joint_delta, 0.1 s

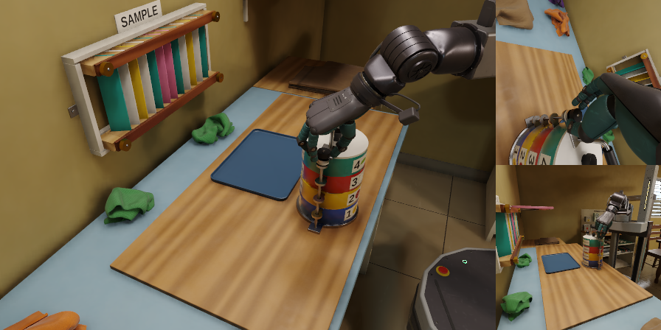R joints -22 93 137 -20 -60 10, 735 214 226, 3 -25 -97, 98 19 -2, 27, tips 16 26 121, 23 66 123, 6 68 123, -8 29 70, -17 31 61. Torso joints 694. Base. Camera 817 840 640, 8 -81 -58, -100 -9 -2

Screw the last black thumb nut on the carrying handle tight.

R556500488752550091498t499500501i501498500m501496500r499502507l499501510 B500500500
